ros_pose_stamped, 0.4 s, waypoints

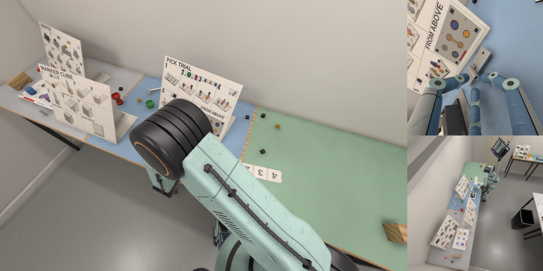R 374 297 35, 85 -25 -47, -45 13 -88, 26, tips 0 -21 147, 18 10 147, -18 10 146. Base. Head 5 59. Camera 41 216 706, 52 5 -86, 10 -100 0
pose: {position: {x: 0.3739, y: 0.2965, z: 0.0352}, orientation: {x: -0.513, y: 0.685, z: -0.414, w: 0.310}}
gripper: {position: 0.0259}
thumb: {thumb_x: 0.0000, thumb_y: -0.0209, thumb_z: 0.1467}
index: {index_x: 0.0181, index_y: 0.0103, index_z: 0.1467}
middle: {middle_x: -0.0183, middle_y: 0.0104, middle_z: 0.1464}
base: {forward: 0.0000, left: 0.0000, turn_left: 0.000}
head: {pan: 0.095, tilt: 1.026}

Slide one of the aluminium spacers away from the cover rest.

pose: {position: {x: 0.3908, y: 0.2901, z: 0.0256}, orientation: {x: -0.509, y: 0.678, z: -0.426, w: 0.315}}
gripper: {position: 0.0260}
thumb: {thumb_x: 0.0000, thumb_y: -0.0209, thumb_z: 0.1459}
index: {index_x: 0.0186, index_y: 0.0101, index_z: 0.1459}
middle: {middle_x: -0.0182, middle_y: 0.0104, middle_z: 0.1464}
base: {forward: -0.0002, left: 0.0003, turn_left: 0.000}
